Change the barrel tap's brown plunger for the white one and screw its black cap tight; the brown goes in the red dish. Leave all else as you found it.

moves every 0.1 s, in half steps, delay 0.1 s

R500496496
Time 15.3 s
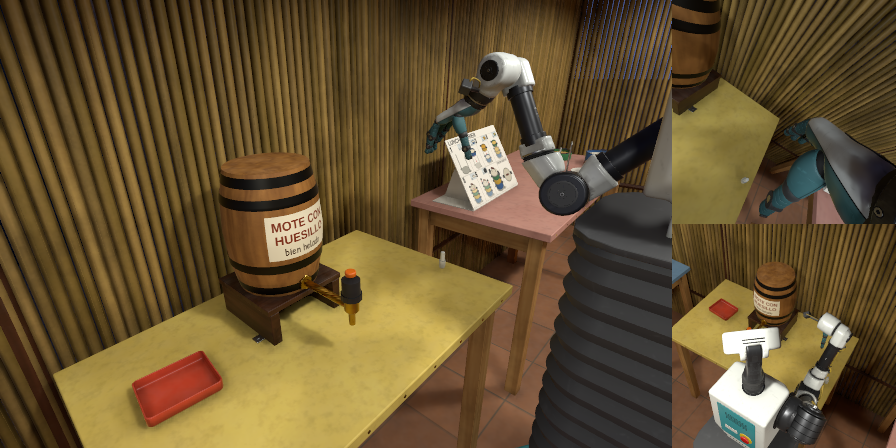C523 R572559498500600500433500574096t515488623i521606624m504606625r487607622l472604602e627575454

R500490496
R500476496e500480500
R500460496e502462498
R500448496e504450498
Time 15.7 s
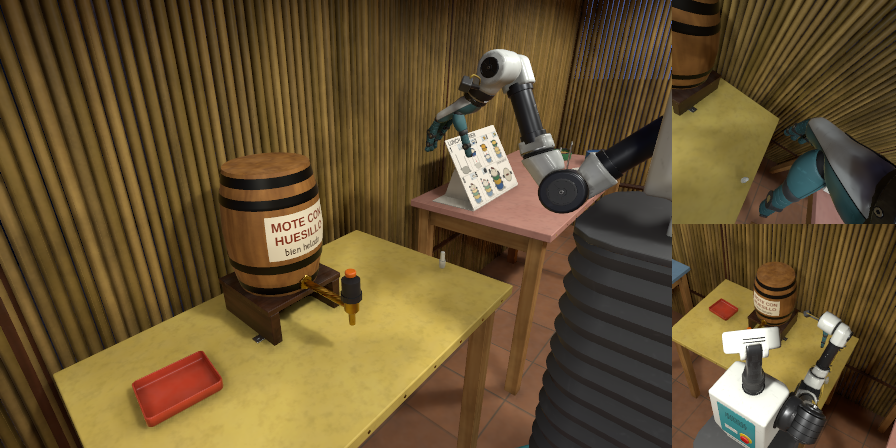C523 R572557498500600500433500574096t515488623i521606624m504606625r487607622l472604602e627574455

R500454496e506454496
R500468496e504468496
hold
hold
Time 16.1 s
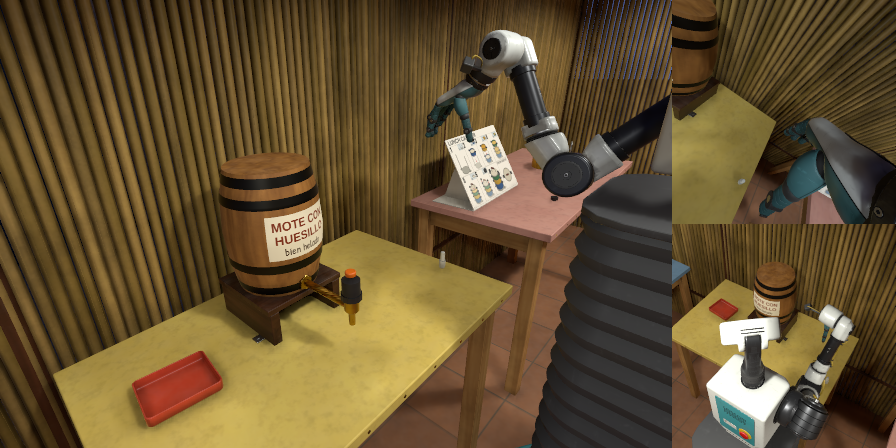C523 R572548498500600500433500574096t515488623i521606624m504606625r487607622l472604602e627564454

hold
R500494498
hold
hold
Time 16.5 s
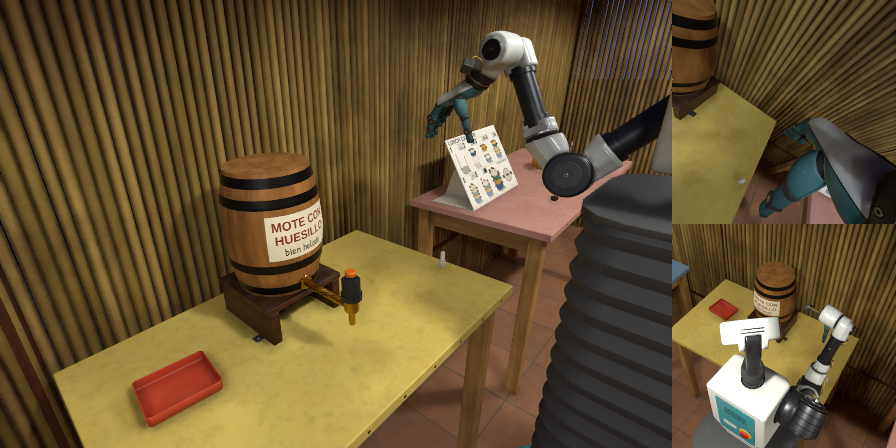C523 R572549498500600500433500574096t515488623i521606624m504606625r487607622l472604602e628564454

E491499
E467497
E434494
E401492
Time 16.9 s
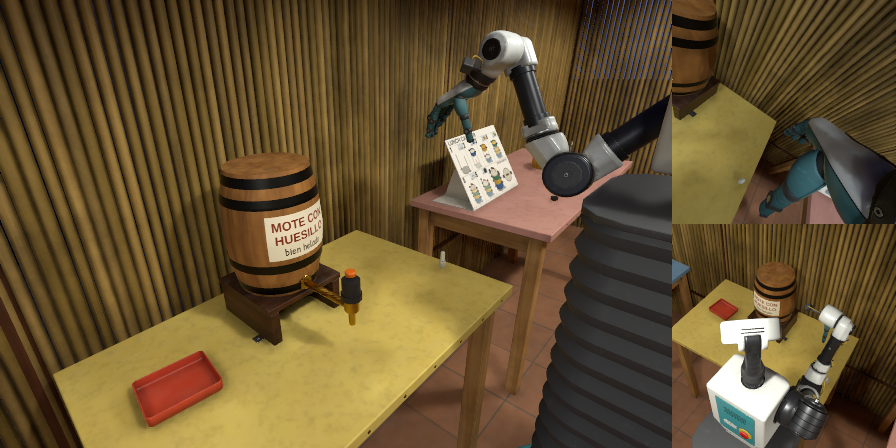C523 R572549498500600500433500574096t515488623i521606624m504606625r487607622l472604602e627564454

E376490
E363489
E366488
E384490
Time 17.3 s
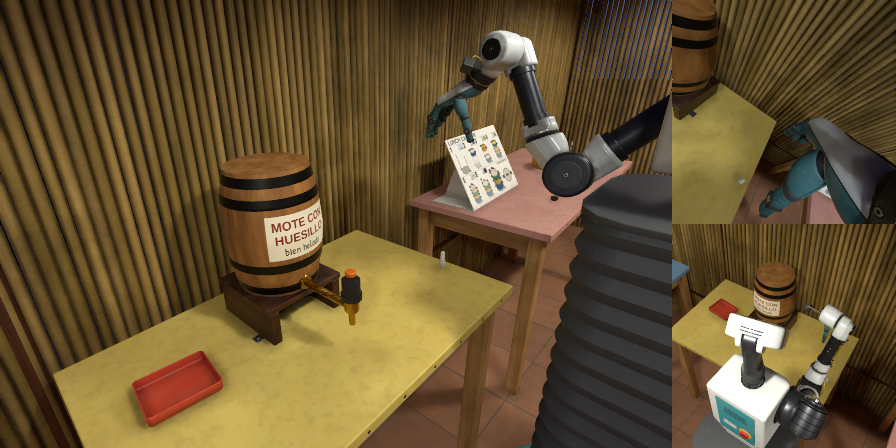C523 R572549498500600500433500574096t515488623i521606624m504606625r487607622l472604602e627564455

E415493
E450496
hold
hold
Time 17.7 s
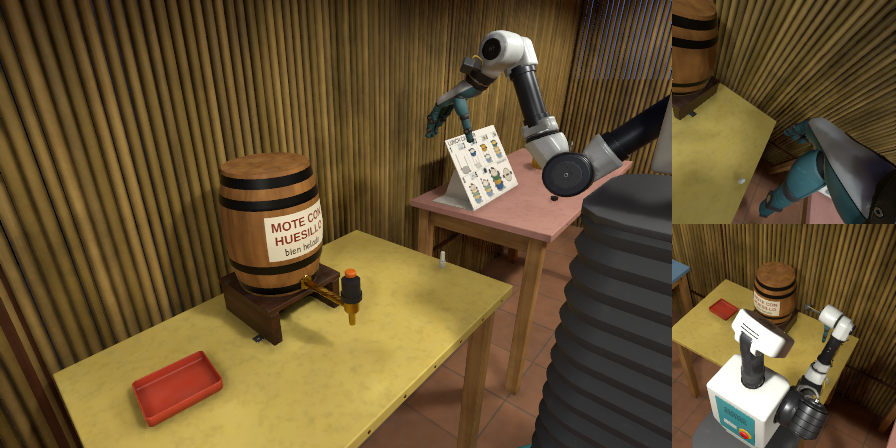C523 R572549498500600500433500574096t515488623i521606624m504606625r487607622l472604602e627564454

hold
hold
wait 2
R509508512511496497500
R518520529522492494500
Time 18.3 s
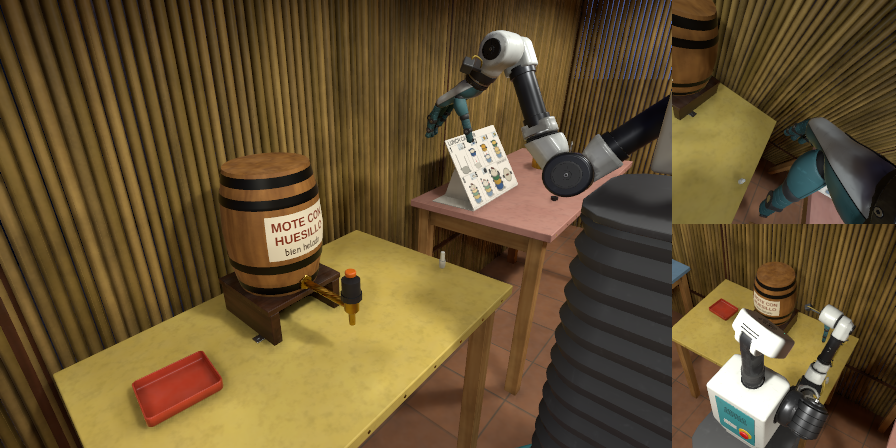C523 R572549498500600500433500574096t515488623i521606624m504606625r487607622l472604602e627564454

R526532543531490490500
R530534547536490489500
R533534547537490487500
R534532545537488487500
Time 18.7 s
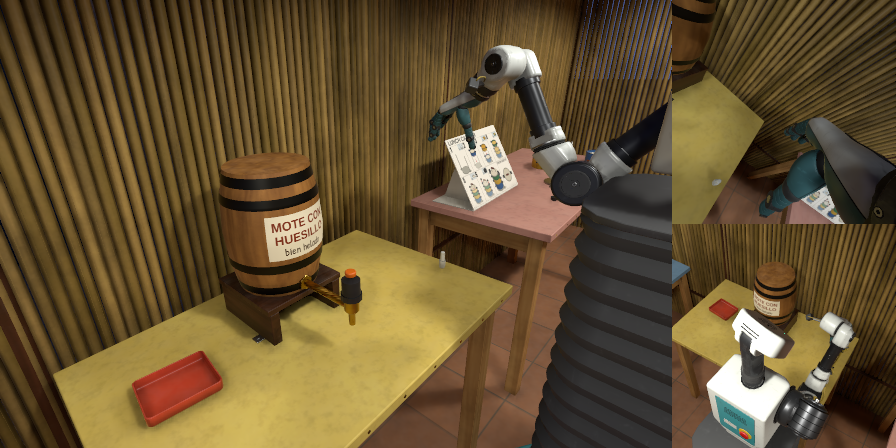C523 R577555507505598519428490569096t515488623i521606624m504606625r487607622l472604602e634570453

R533530542536488486500
R534528540537490484500
R535526536535492483500
R532524532535490483500
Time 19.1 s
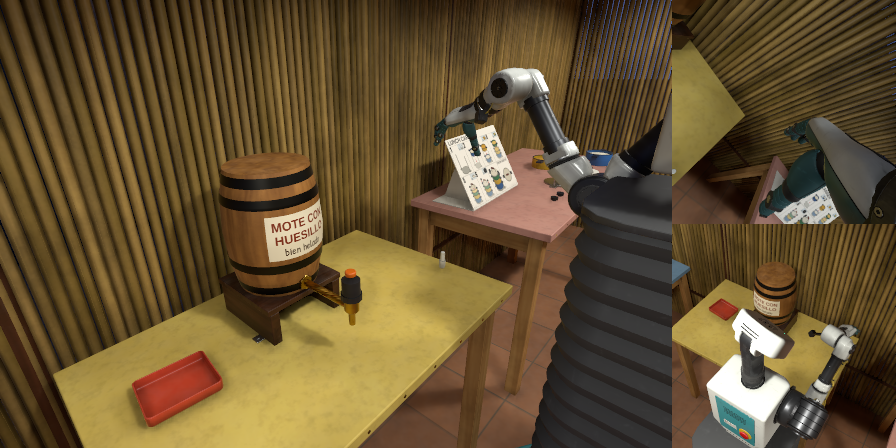C523 R584561518512589544422482559096t515488623i521606624m504606625r487607622l472604602e644577450

R530520531535490483500
R531520530536490481500
R531518527536490481500
R528518523536490481500
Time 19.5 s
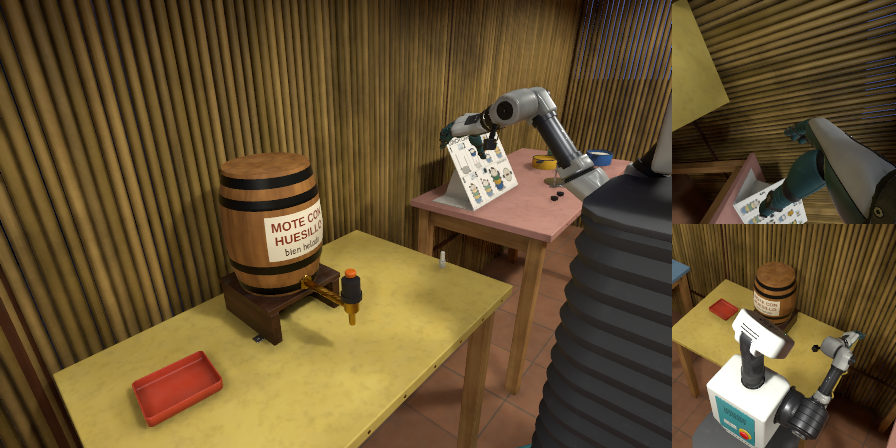C523 R591565526519574565416478549096t515488623i521606624m504606625r487607622l472604602e654582447

R527514522536490481500
R526512519536490481500
R523512516533488482500
R522510515533488482500
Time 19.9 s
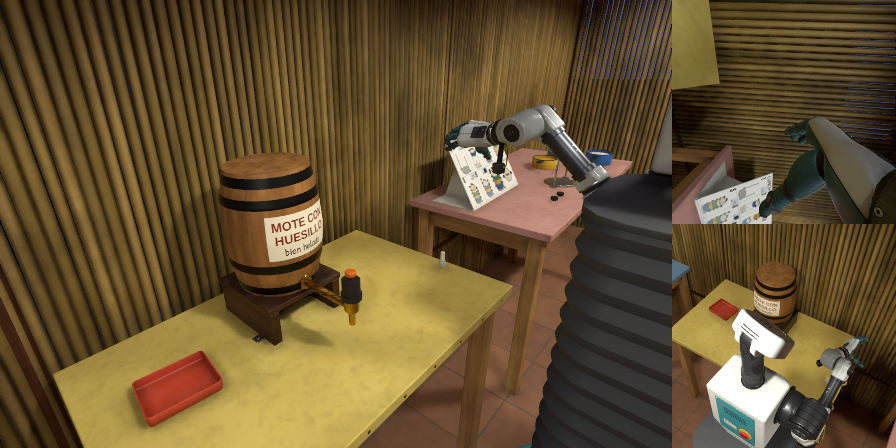C523 R597568531522552582410479537096t515488623i521606624m504606625r487607622l472604602e665586444

R520510514534488480500
R517508510534488480500
R514508508533486482500
R513506505535484483500
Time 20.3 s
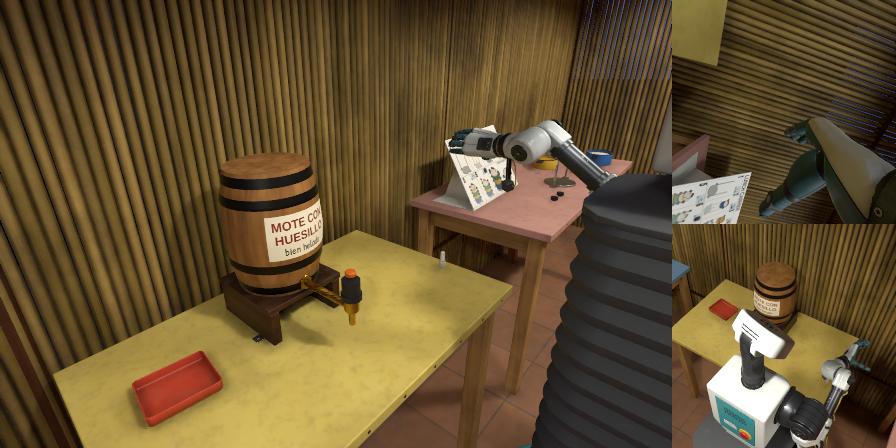C523 R601570535519529594404484525096t515488623i521606624m504606625r487607622l472604602e676587442

R513506505535484483500
R511508504533484482500
R508506502532484484500
R506504501532484484500
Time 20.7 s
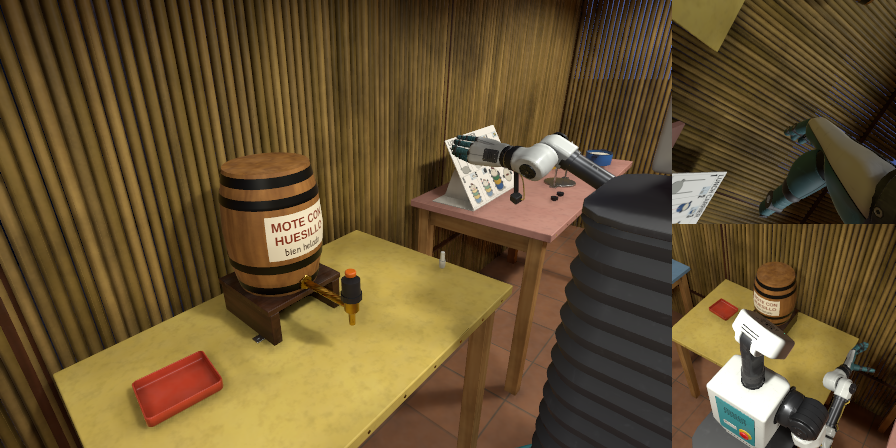C523 R604571537510504599401491511096t515488623i521606624m504606625r487607622l472604602e687587443

R506506501532482484500
R504504500532482484500
R504506500532482484500
R504504500532480484500
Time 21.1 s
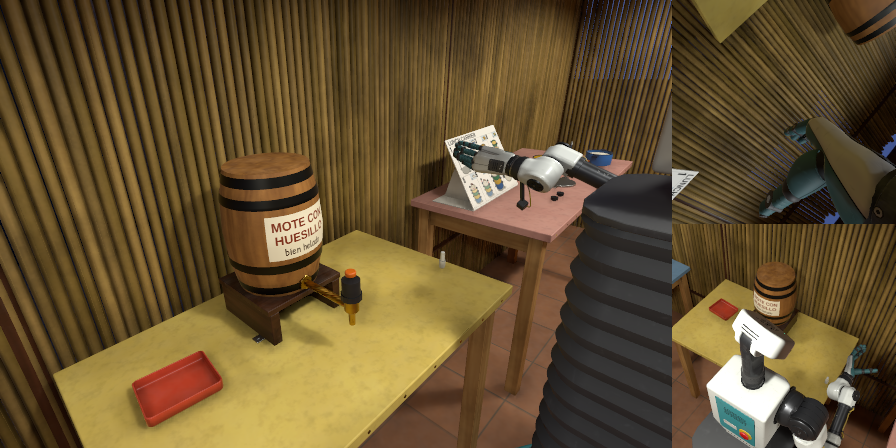C523 R605571537497481598400501498096t515488623i521606624m504606625r487607622l472604602e696586445

R504504500532480484500
R503502499532480484500
R503502499532480484500
R502500501531480483500
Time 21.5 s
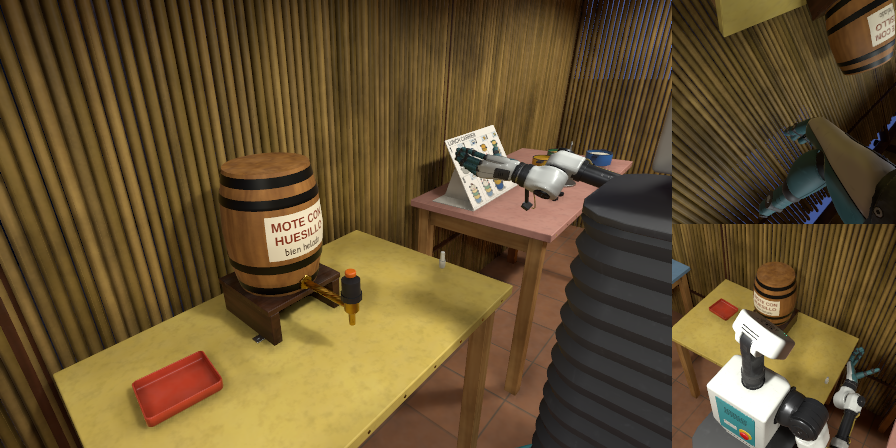C523 R605572537481460590402514486096t515488623i521606624m504606625r487607622l472604602e703583450

R502500501530480485500
R501498503531480483500
R502498504531480483500
R502496504531480483500
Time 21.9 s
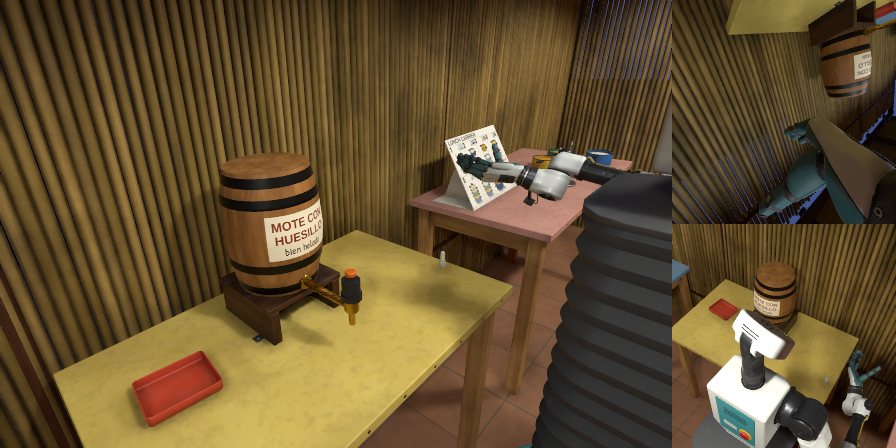C523 R606572537464446576407529477096t515488623i521606624m504606625r487607622l472604602e708579456

R502498504527482485500
R501496503520486489500
R500496500511492493500
R498496499
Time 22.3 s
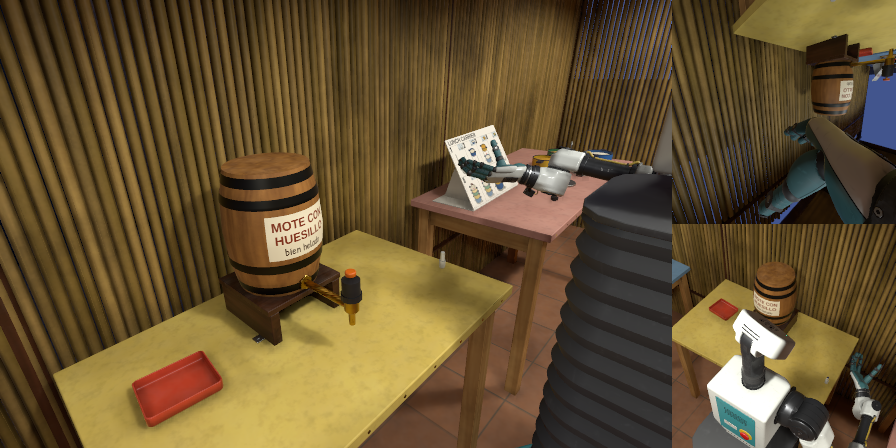C523 R606571537449437559414543472096t515488623i521606624m504606625r487607622l472604602e711576461

hold
hold
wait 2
R497494498
hold
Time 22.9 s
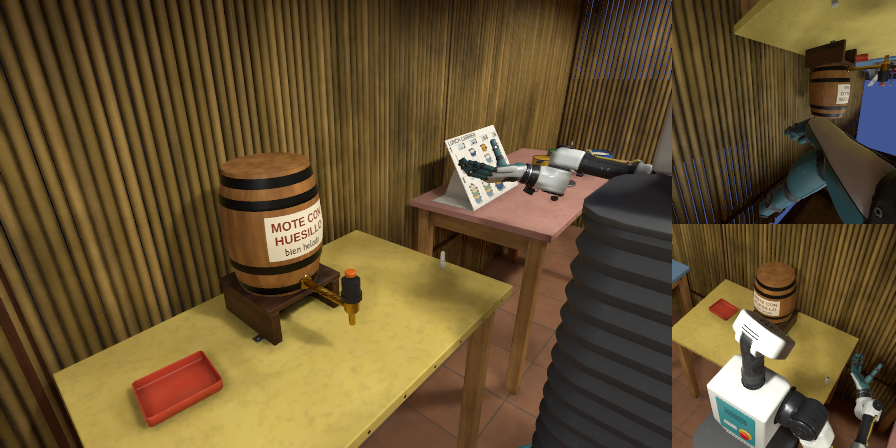C523 R606571537448437557415545472096t515488623i521606624m504606625r487607622l472604602e711575462

hold
hold
R497498498
R495496497503500499500
R493494496508500498500
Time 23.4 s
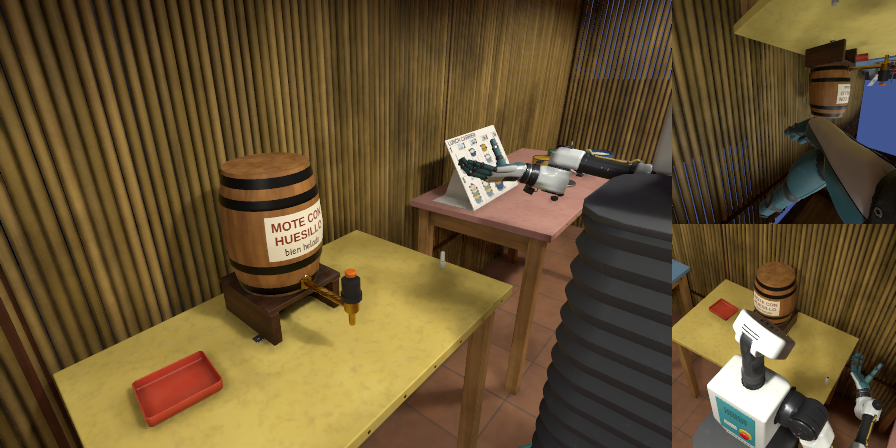C523 R606571537448437557415545472096t515488623i521606624m504606625r487607622l472604602e711575462

R491492492515498495500
R489492491520498493500
R485490489526498492500
R482490487532498488500
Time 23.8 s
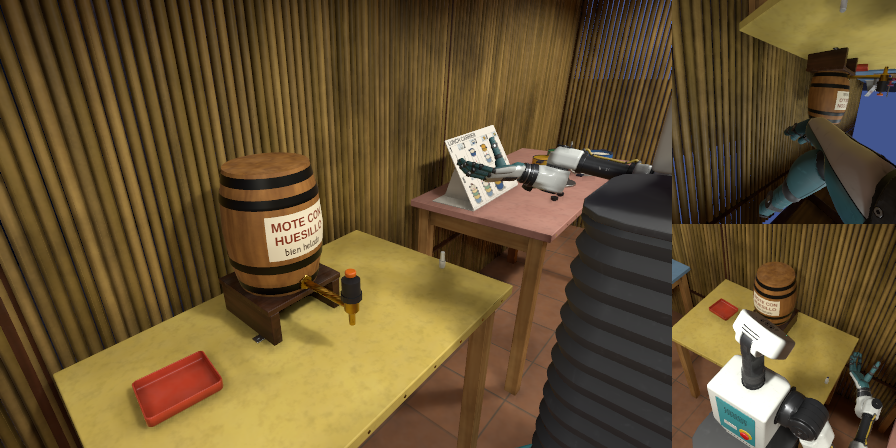C523 R604570535445433550417551476096t515488623i521606624m504606625r487607622l472604602e710576462

R478490485538496485500
R476492482544494484500
R474494481548494481500
R472494480552494481500
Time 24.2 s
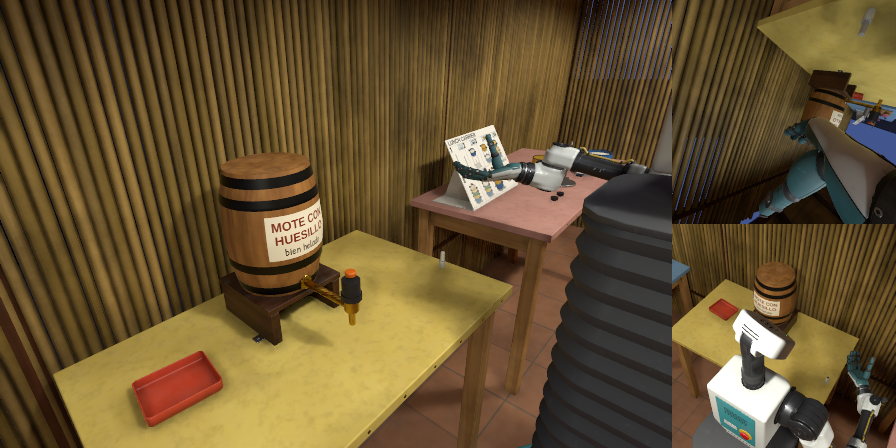C523 R600568532437428528423563490096t515488623i521606624m504606625r487607622l472604602e707577462

R471496479556494479500
R471500479560494477500
R471506479563492474500
R471510481567492472500
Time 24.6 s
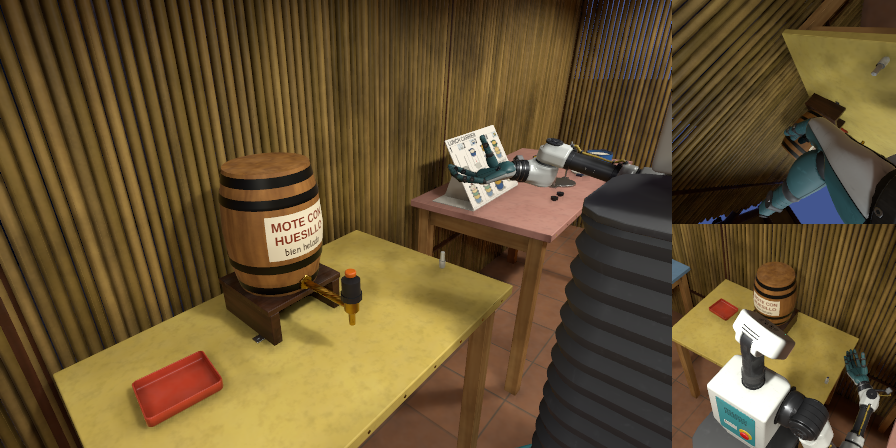C523 R594569526426433497434573515096t515488623i521606624m504606625r487607622l472604602e702579462

R474514485570492471500
R476518489571490469500
R479522493570490466500
R482526499569490464500
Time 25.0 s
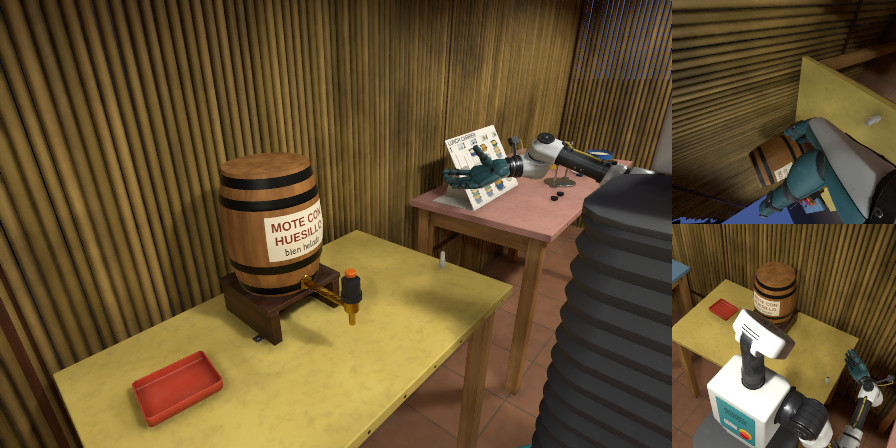C523 R589574523416460464447570547096t515488623i521606624m504606625r487607622l472604602e695580463

R486528504569490464500
R492528509569490461500
R498526515567490460500
R505522524563490458500
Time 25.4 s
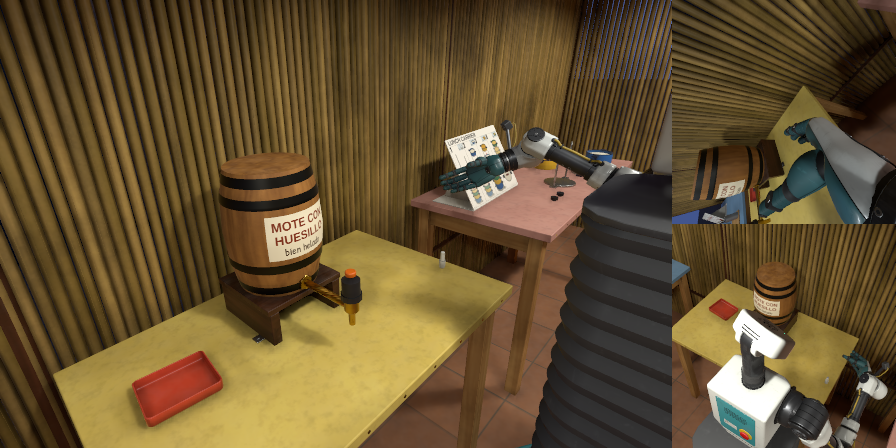C523 R586582524414505449459553574096t515488623i521606624m504606625r487607622l472604602e687581464

R512522528560490456500
R517518531556490454500
R523512532554492455500
R528506535549492454500
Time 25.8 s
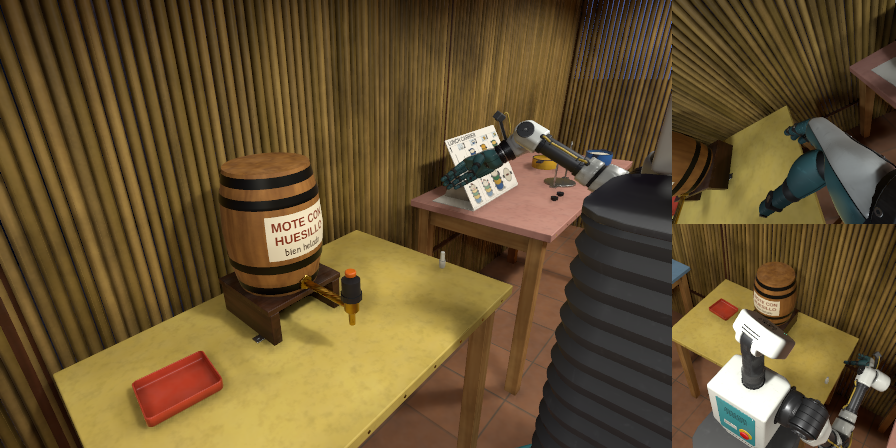C523 R590588530427551455465530589096t515488623i521606624m504606625r487607622l472604602e679580465

R532500532545494454500
R535494532540494454500
R537490528537496456500
R540486527531496458500
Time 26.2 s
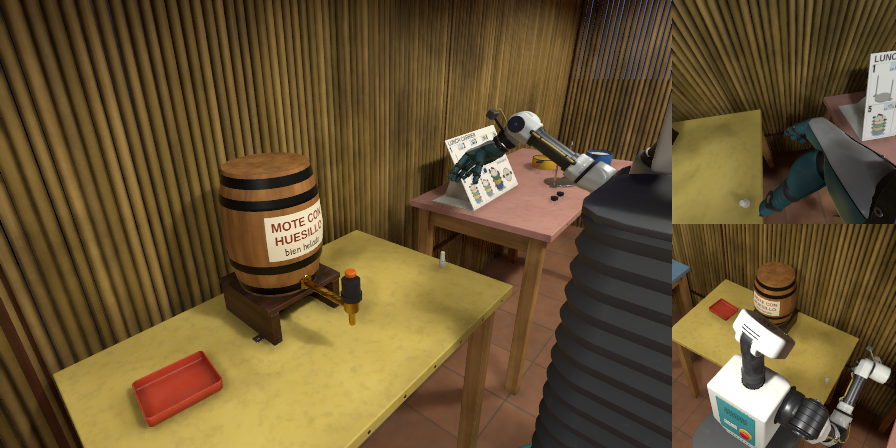C523 R598590538450582472468512594096t515488623i521606624m504606625r487607622l472604602e672580466

R540482523527498460500
R540480518524500463500
R536478514520500465500
R533478510515500470500
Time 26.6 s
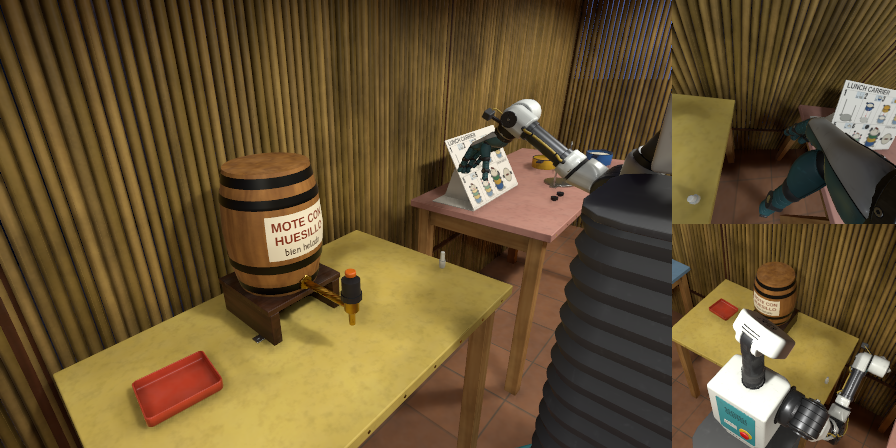C523 R607588544474596489469503595096t515488623i521606624m504606625r487607622l472604602e666578466

R530478508513502473500
R528480504511502476500
R524480502507502479500
R518482501504502484500
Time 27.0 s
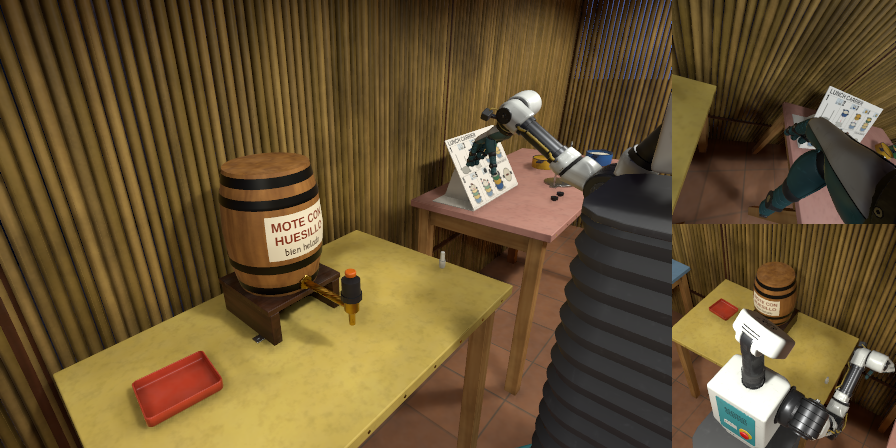C523 R614584546492600497470500595096t515488623i521606624m504606625r487607622l472604602e661577466

R514486499504500489500
R508490498504500493500
R505494496
R502496497501500498500
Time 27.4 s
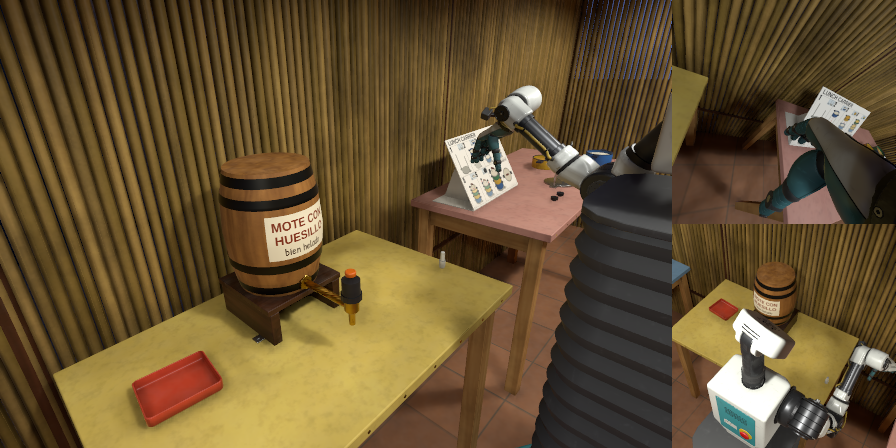C523 R617582547499600500471500596096t515488623i521606624m504606625r487607622l472604602e660577467

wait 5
R500496496
hold
hold
hold
B500502501
B499507505
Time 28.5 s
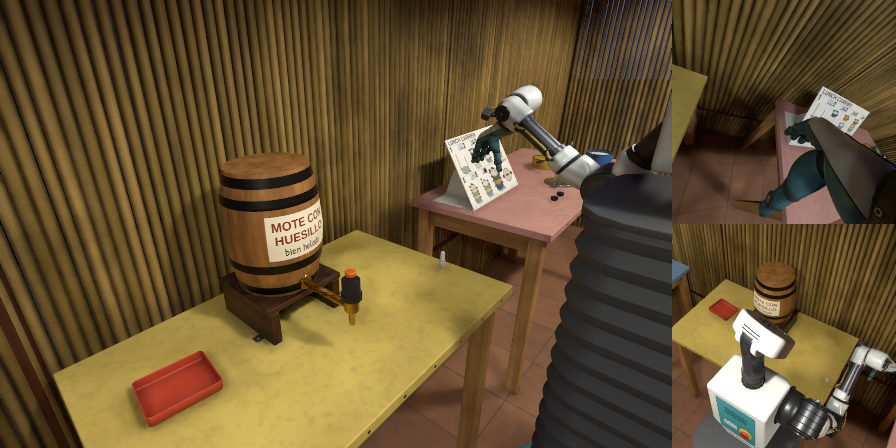C523 R617582547500600500470500596096t515488623i521606624m504606625r487607622l472604602e660577466

B499515510
B498523515
B497531520
B496539525
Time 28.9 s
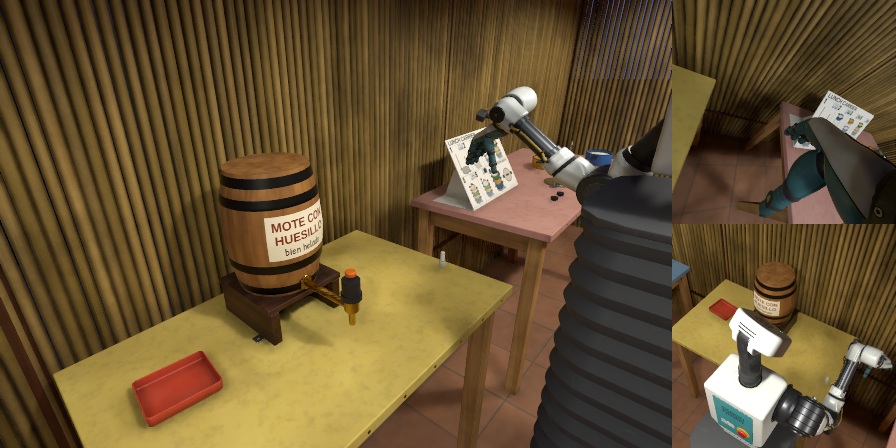C523 R610582542500600500468500595096t515488623i521606624m504606625r487607622l472604602e653577462

B495545529
B494550533
B494554536
B494560539
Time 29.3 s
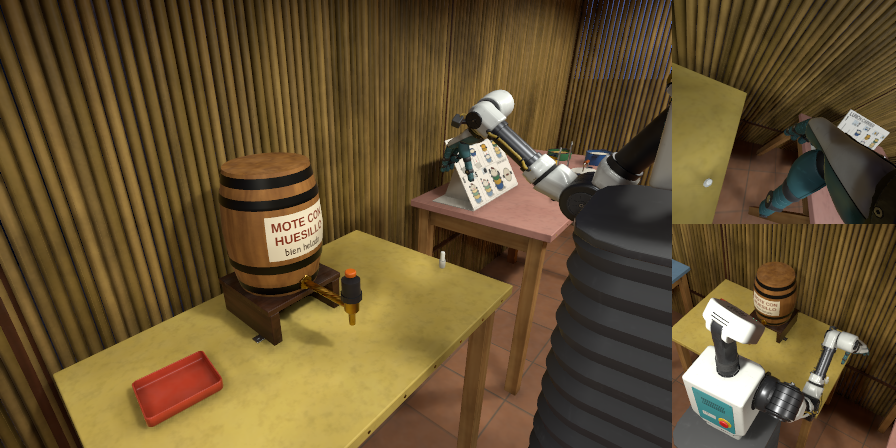C523 R584582523500600500460500592096t515488623i521606624m504606625r487607622l472604602e635577448

B493562540
B492563542
B492564543
B493565543
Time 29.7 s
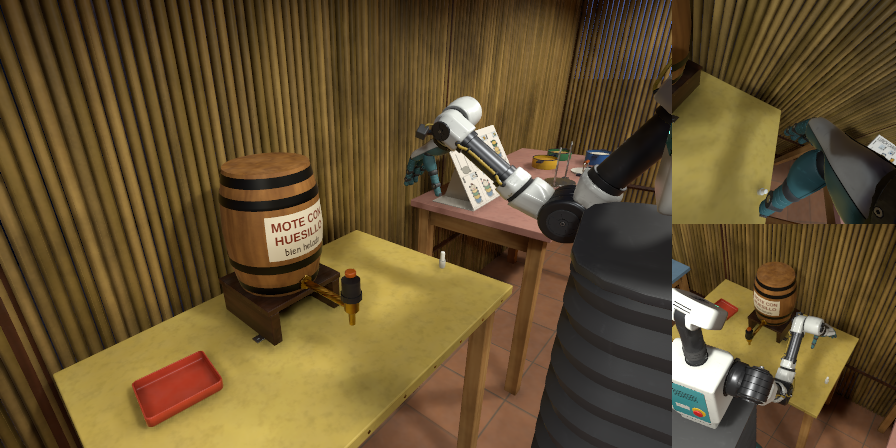C523 R553582494500600500449500586096t515488623i521606624m504606625r487607622l472604602e613577426

B493563541
B493560539
B493558538
B494553535
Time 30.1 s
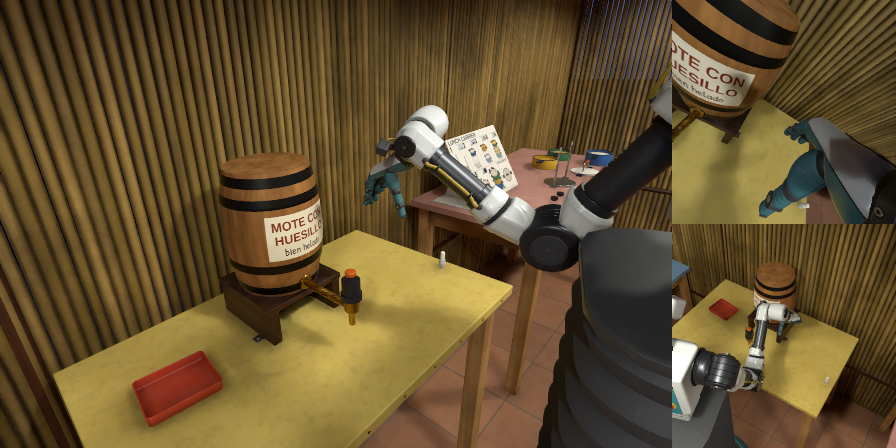C523 R524582461500600500439500579096t515488623i521606624m504606625r487607622l472604602e592577401

B495548532
B496541527
B496535523
B497527518
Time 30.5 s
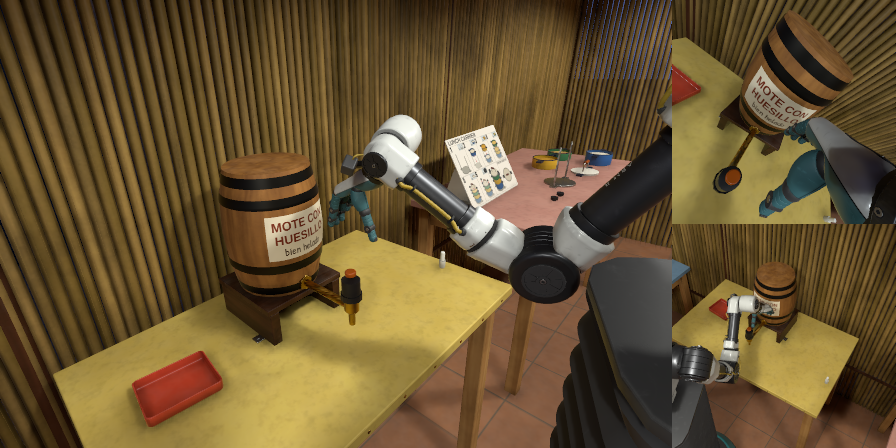C523 R505582432500600500432500573096t515488623i521606624m504606625r487607622l472604602e578577379

B498520513
B499512508
hold
hold
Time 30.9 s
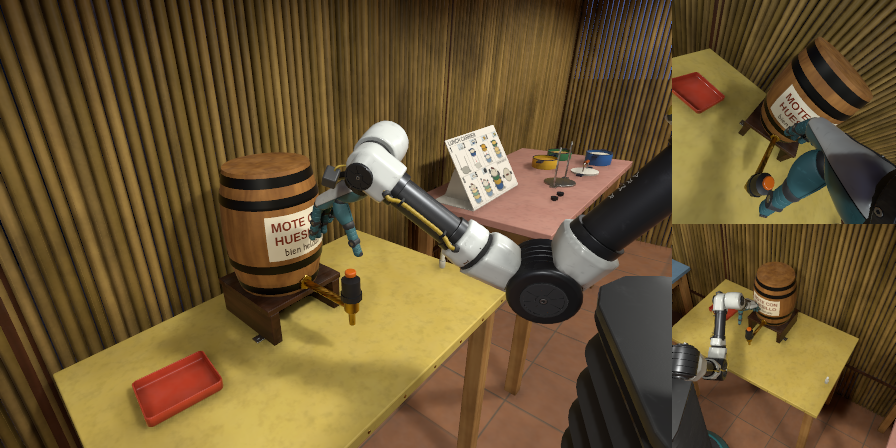C523 R497582419500600500429500570096t515488623i521606624m504606625r487607622l472604602e573577370

hold
hold
hold
hold
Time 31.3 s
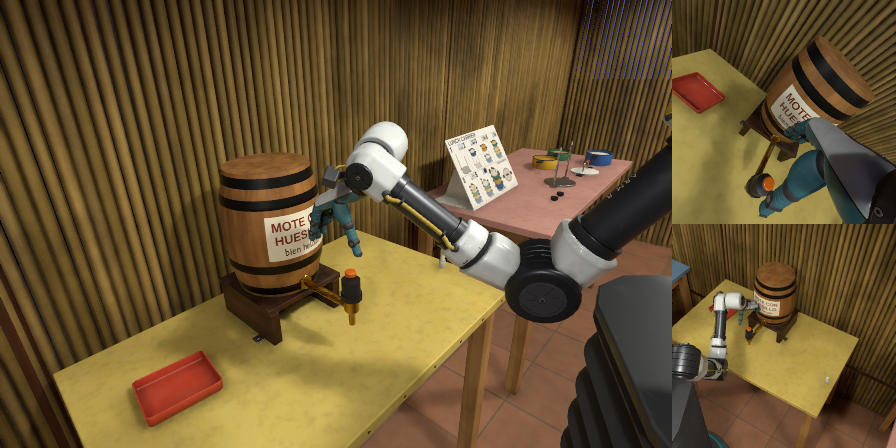C523 R497582420500600500429500570096t515488623i521606624m504606625r487607622l472604602e573577369

hold
hold
hold
hold
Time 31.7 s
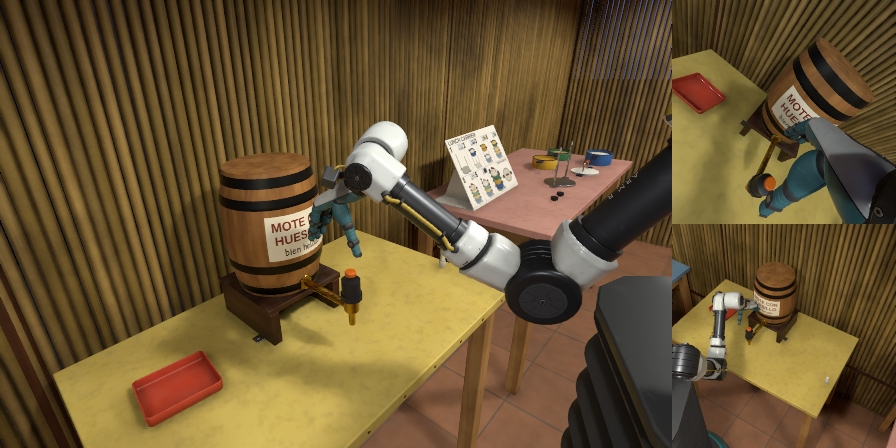C523 R497582419500600500429500570096t515488623i521606624m504606625r487607622l472604602e573577369

Rr500497501
Ri501500500m501500500r500476499l501488505
Ri502500500m502500500r501442481l505457504
Ri502500500r502441455l507438480
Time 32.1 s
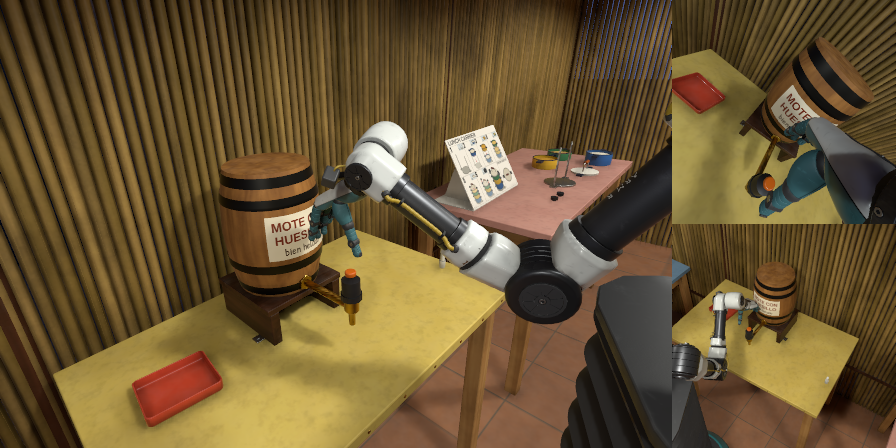C523 R497582420500600500429500570096t515488623i521606624m504606625r487599623l472601604e573577369

Rr503464451l505451456
Rl503479459
hold
Rl500502493
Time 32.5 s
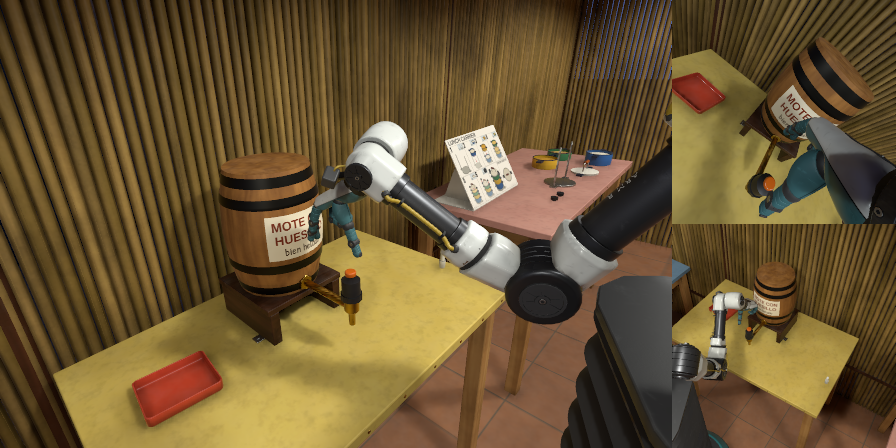C523 R497582419500600500429500570096t515488623i523606624m506606625r490540572l479537568e573577369

R502498496500504500500t500508501i500489501m500492500r500500495l500501495
R505504497500514500500t500512501i500485501m500488500
R508512497500524500500t500514501i501487500m500488500
R512516500500532500500t500512500i501489500m500488500
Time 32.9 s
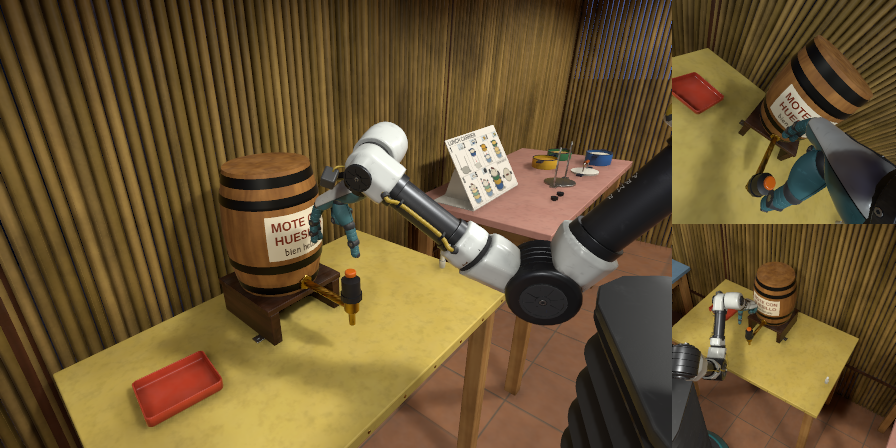C523 R497583419500600500431500573087t515495624i523595626m506599625r490540567l479539560e572577368

R512518500500536500500t500511500i500495500m500488500
R513518502500538500500t500506500i500495500m500495500
R513520502502538499500t500504500i500497500m500495500
R514520500502540499500t500506500i500496500
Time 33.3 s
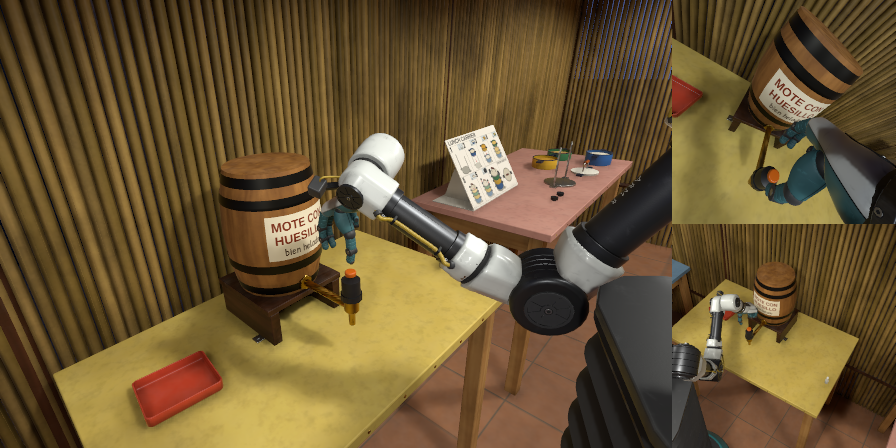C523 R499587420500600500451500587062t515509624i524585625m506585625r490540566l479539559e572578364

R514520500500540500500t500501500i500499500m500499500
R512520500500538500500m500499500
R512520500500538500500
R512520500502538499500
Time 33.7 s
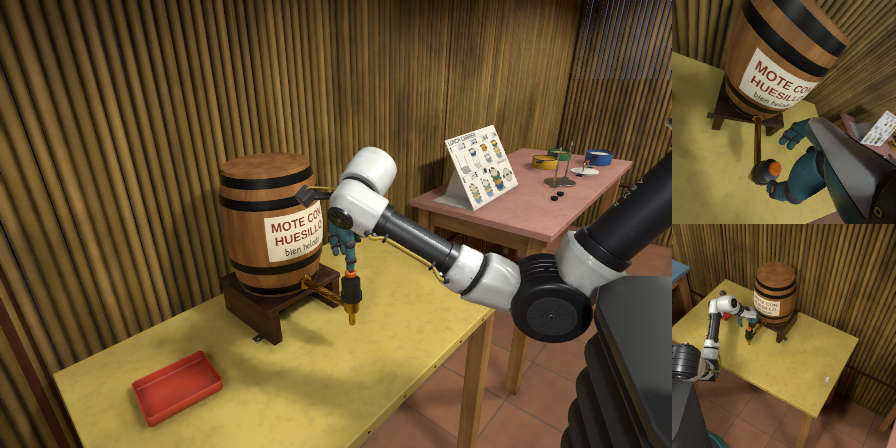C523 R502592421500600500476500597057t515511624i524583625m506584625r490540566l479539559e571578361

R512520500502540499500
R509520499500540500500
R507520500500538500500
R504522500500538500500
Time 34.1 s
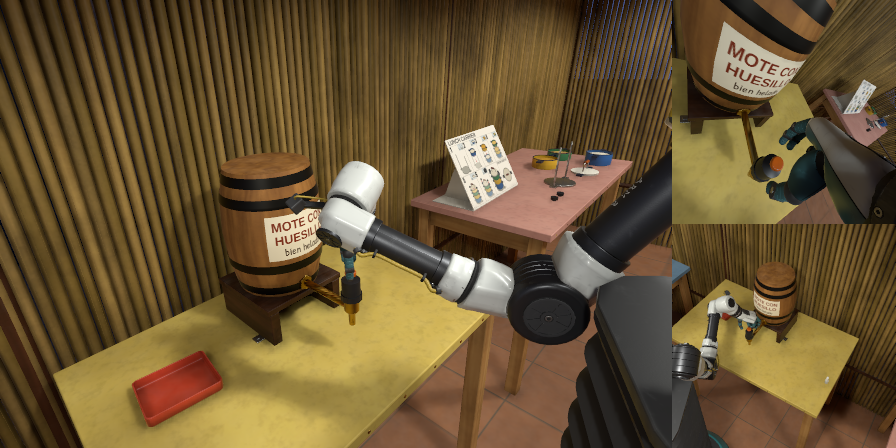C523 R504596421500600500504500600057t515510624i524583625m506583625r490540566l479539559e568577359

R503522498500538500500
R501522497500538500500
R502522499500538500500
R501520497500536500500
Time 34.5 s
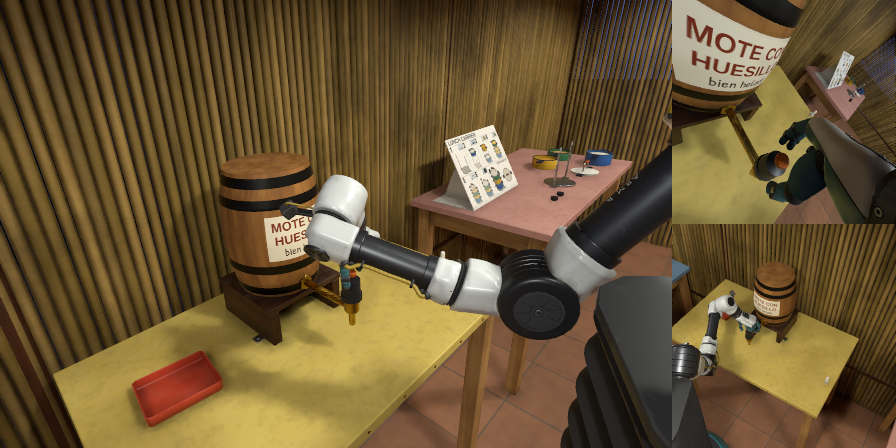C523 R505602421500600500531500595057t515510624i524583625m506583625r490540566l479539559e565575360

R502518496500532500500
R501512497500526500500
R502508499500518500500
R502502499500510500500
